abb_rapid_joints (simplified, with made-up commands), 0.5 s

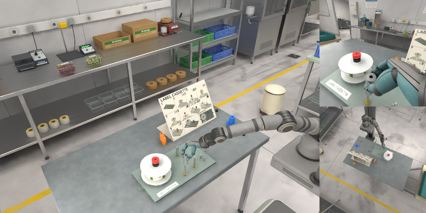R joints -69 60 -20 50 0 25 76, 424 605 149, -6 60 -79, 100 7 -3, 15, tips 12 24 104, 18 51 105, 3 53 105. Torso joints 581. Base. Camera -232 1213 1062, 68 -48 -55, -59 -80 -4
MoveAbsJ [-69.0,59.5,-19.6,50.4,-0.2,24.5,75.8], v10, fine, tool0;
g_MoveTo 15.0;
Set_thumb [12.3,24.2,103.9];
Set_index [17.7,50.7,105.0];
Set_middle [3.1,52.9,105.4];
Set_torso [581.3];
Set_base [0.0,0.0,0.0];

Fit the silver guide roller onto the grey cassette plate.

MoveAbsJ [-69.0,60.8,-19.8,49.4,0.0,24.1,76.3], v20, fine, tool0;
g_MoveTo 0.6;
Set_thumb [14.0,43.2,98.0];
Set_index [17.0,39.1,100.8];
Set_middle [3.8,43.0,101.4];
Set_base [0.0,0.2,0.0];
